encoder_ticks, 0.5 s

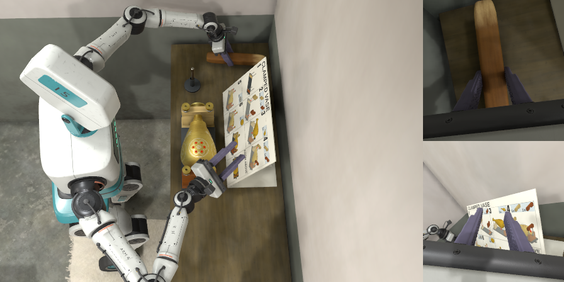R joints 87 65 -103 130 -21 -30 145, 538 -96 296, 79 60 -9, 41 -64 -65, 46. L joints 78 51 -96 53 -82 52 -14, 640 457 28, 36 -8 -93, -23 -97 0, 46. Torso joints 352. Base. Camera 317 -699 1769, 9 41 -91, 98 -18 2
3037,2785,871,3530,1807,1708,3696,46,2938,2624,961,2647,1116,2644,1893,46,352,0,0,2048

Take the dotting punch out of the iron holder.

3038,2785,871,3529,1809,1709,3694,46,3086,2796,961,2989,1017,2772,2095,36,352,0,0,2048
